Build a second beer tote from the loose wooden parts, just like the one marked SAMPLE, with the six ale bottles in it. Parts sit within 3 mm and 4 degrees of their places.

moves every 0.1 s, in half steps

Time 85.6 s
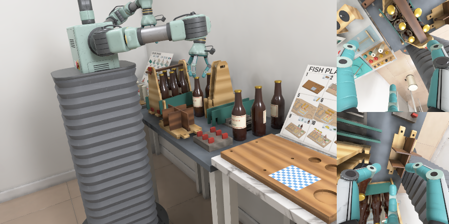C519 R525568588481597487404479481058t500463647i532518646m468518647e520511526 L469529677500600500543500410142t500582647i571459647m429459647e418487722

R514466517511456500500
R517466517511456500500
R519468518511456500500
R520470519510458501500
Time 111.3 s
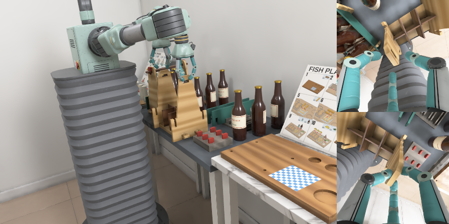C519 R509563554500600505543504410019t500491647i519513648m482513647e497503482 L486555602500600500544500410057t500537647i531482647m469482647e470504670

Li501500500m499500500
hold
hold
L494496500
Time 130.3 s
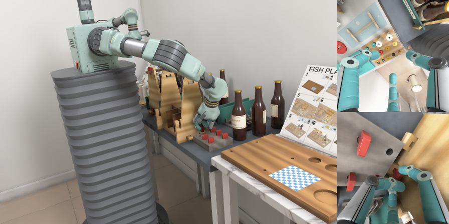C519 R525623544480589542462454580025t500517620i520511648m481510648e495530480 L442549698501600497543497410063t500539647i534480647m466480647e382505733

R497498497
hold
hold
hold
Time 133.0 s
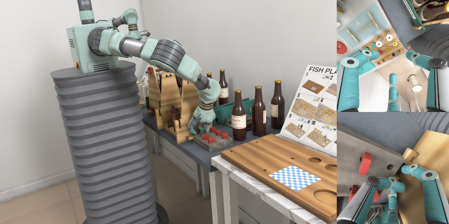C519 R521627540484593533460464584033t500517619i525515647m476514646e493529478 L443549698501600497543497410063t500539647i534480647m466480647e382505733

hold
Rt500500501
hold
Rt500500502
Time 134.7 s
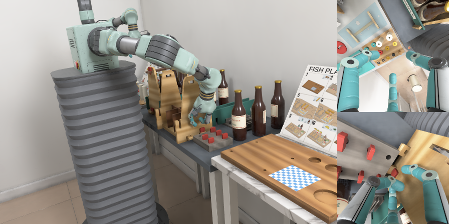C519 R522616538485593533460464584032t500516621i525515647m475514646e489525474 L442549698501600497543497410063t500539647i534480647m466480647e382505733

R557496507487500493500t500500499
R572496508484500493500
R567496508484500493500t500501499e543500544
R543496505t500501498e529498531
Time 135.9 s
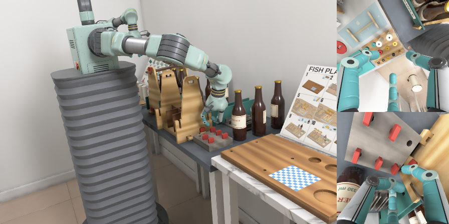C519 R536618539489597523458474587034t500517619i525515647m475514646e498526483 L442548698501600497543497410063t500539647i534480647m466480647e382505733

R497526500t500500502
R497522500t500500502
R497518500
R497512500t500500499
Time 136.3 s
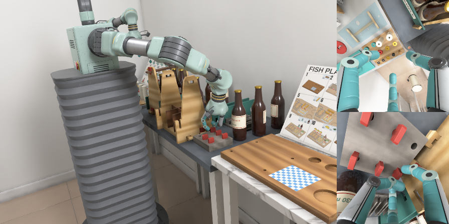C519 R536623539488597523458474587033t500517622i525515647m475514646e499528485 L442548697501600497543497410063t500539647i534480647m466480647e382505733

Rt500499500
Rt500499500
Rt500500499
hold
Ri498499501m502499501
Rt500500499
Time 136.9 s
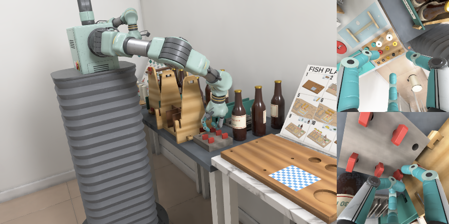C519 R536624539488597523458474587033t500517620i525514647m475514647e499528485 L442548698501600497543497410063t500539647i534480647m466480647e382505733

Rt500499500
Ri498499500m502499500
Rt500499500i498499501m502499501
hold
Rt500500499i498499500m502499500
Ri497498500m503499500
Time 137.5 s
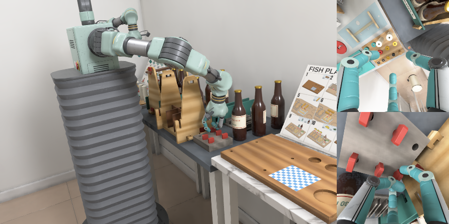C519 R536624539488597523458474587027t500516619i521513648m478512648e499528485 L442549698501600497543497410063t500539647i534480647m466480647e382505733

Rt500501499m503499500
Rt500501499i497498500m503499500
Rt500501498i497498499m503498499
Rt500501499i496498499m504498499
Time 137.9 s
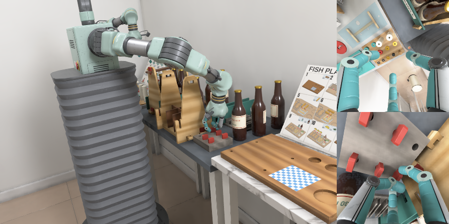C519 R536624539488597523458474587025t500517617i520511648m480511648e499528485 L442548698501600497543497410063t500539647i534480647m466480647e382505733

hold
Rt500500501
R499492499t500500501m504500499
R499470499t500500502
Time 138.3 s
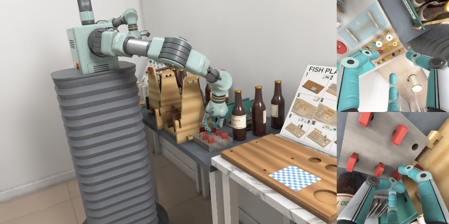C519 R536623539488597523458474587025t500517618i520510648m481510648e499528485 L442549698501600497543497410063t500539647i534480647m466480647e382505733

R496446499t500500502
R480432495504500501500
R459432491510500504500
R425450480517500508500
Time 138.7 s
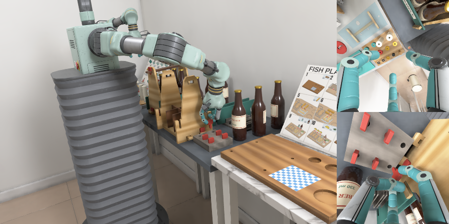C519 R532612538487595527458470586025t500518620i520510648m481511648e495524479 L442549698501600497543497410063t500539647i534480647m466480647e382505733

R396472475523500511500
R386498474524500512500
R394516481521500512500
R426536496516500510500
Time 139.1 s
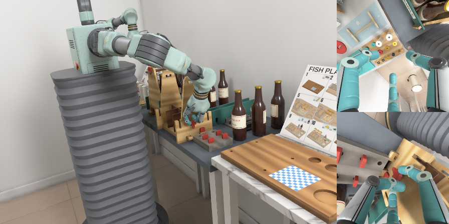C519 R512612534481590540461456581025t500517620i520510648m481511648e482523469 L442548697501600498543497410063t500539647i534480647m466480647e382505733

R462546508
R487536510
hold
hold
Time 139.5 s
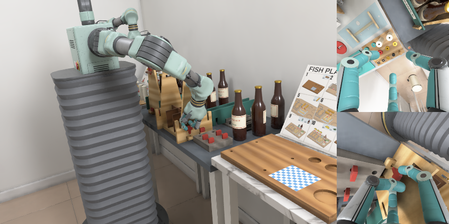C519 R510618536479588542461453580025t500518620i520510648m481511648e483524469 L443549698501600497543497410063t500539647i534480647m466480647e382505733

R496496499
hold
hold
hold
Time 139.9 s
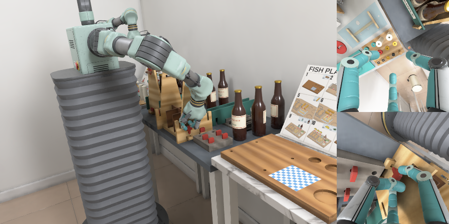C519 R510618536480589542461454580025t500517620i520510648m481511648e483524469 L442548697501600498543497410063t500539647i534480647m466480647e382505733

R500498503
hold
hold
hold
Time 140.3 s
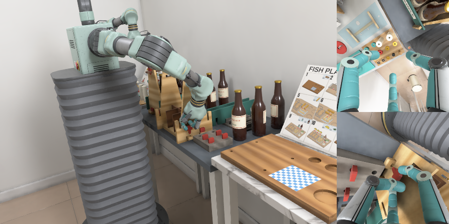C519 R510618536479589542461454580025t500517620i520510648m481511648e483524469 L443549698501600497543497410063t500539647i534480647m466480647e382505733

R497496500
hold
hold
R497506500503504503500
R497516500504506504500
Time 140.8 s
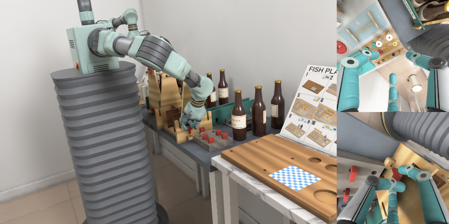C519 R510618536479588543463452580025t500518620i520510648m481511648e483524469 L442548698501600497543497410063t500539647i534480647m466480647e382505733

R496520502
R497518500
R496514502497500500500e516500512
R496512502493500499500
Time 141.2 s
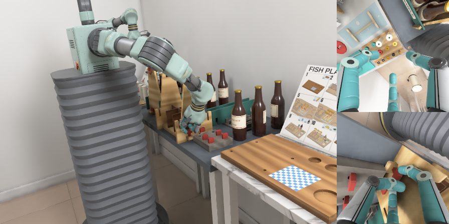C519 R509622536479588543464452580025t500517620i520510648m481511648e484526471 L442548697501600497543497410063t500539647i534480647m466480647e382505733

hold
hold
hold
hold
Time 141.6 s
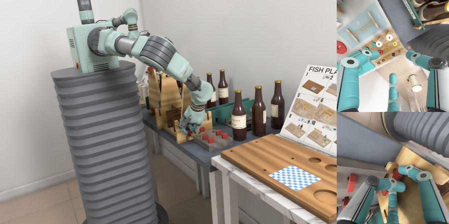C519 R509623536479589541464454581025t500518620i520510648m481511648e486525472 L442549698501600497543497410063t500539647i534480647m466480647e382505733

hold
Rt500500503i502501500m498501500
Rt500500502
Rt500500501
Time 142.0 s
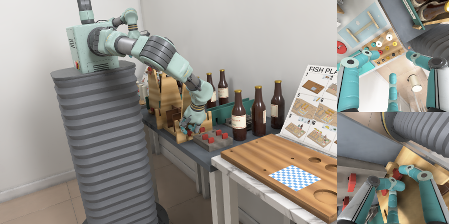C519 R509623536479589541464454581027t500517622i521511648m479512648e486525471 L442549697501600497543497410063t500539647i534480647m466480647e382505733

Rt500500501i502502500m498501500
hold
Rm498501499
Rt500499500i502502499m498501499
Rt500498501m498501500
Rm498502499
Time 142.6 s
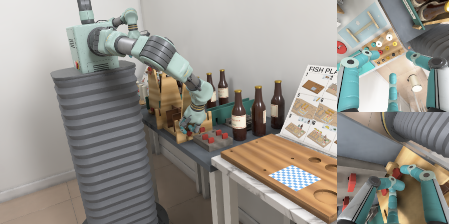C519 R509623536479589541464454581030t500517623i523513648m477513647e486525471 L442548698501600497543497410063t500539647i534480647m466480647e382505733

Rt500499499i501501499
Rt500500499
Rt500501499
Rt500501498
R499498499t500499500
R498498484
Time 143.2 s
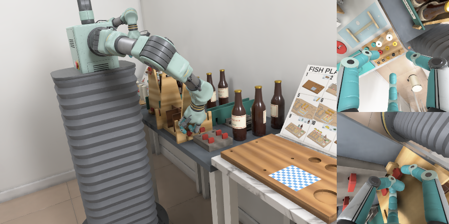C519 R509623536479589541464454581032t500516622i524514647m475514647e486525471 L442548698501600497543497410063t500539647i534480647m466480647e382505733

R495500473t500499500
R485502472
R473504482
R472506495t500500499
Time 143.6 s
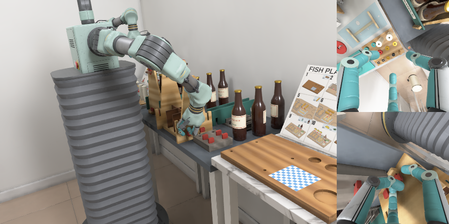C519 R507624532479589541464454581032t500515622i524514647m475514647e483525469 L442548697501600498543497410063t500539647i534480647m466480647e382505733

R480508503t500501499
R490512507t500501499
R496516504t500501498
R497512500
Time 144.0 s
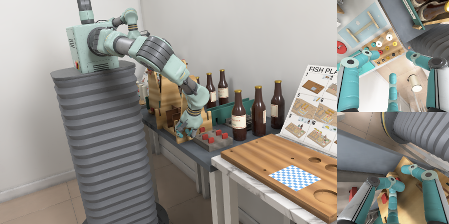C519 R505626533479589541464454581032t500516620i524514647m475514646e483525470 L442549698501600497543497410063t500539647i534480647m466480647e382505733

R497506500
Rt500501499
hold
Rt500501500
Rt500500501m500501501
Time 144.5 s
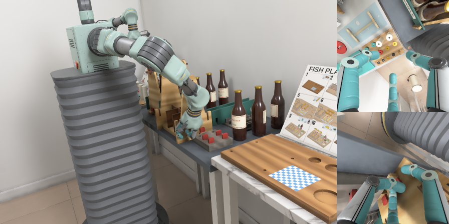C519 R505627533479589541464454581033t500517619i524514647m475514647e484526470 L442548697501600498543497410063t500539647i534480647m466480647e382505733

hold
Rt500500502e507494504
Rt500500502e513486507
Rm500501500
Rt500500499m500502499e516486510
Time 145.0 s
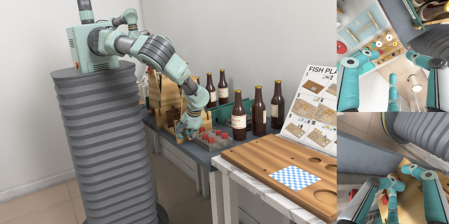C519 R505627533479589541464454581033t500517621i524514647m476514647e485524471 L442548697501600498543497410063t500539647i534480647m466480647e382505733

Rt500499500m499502499
Rt500499500e519486512
Rt500500499e519482512
Rt500501499m499502501
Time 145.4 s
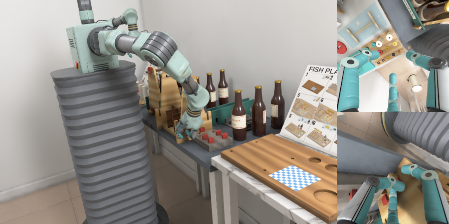C519 R505627533479589541464454581033t500517621i524514647m475514646e487522472 L442548697501600498543497410063t500539647i534480647m466480647e382505733

Rt500501500m500501501
Rt500500499m501500501
Rt500499500m502499501
Rt500498501
Rt500499500
Rm500500499
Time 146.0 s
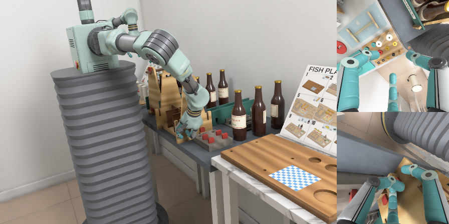C519 R505627533479589541464454581031t500516621i524514647m477514647e488521473 L442548697501600498543497410063t500539647i534480647m466480647e382505733

R498486496m498501499
R500466492499500499500t500500499
R508444483497500497500
R519430474491500497500t500501499
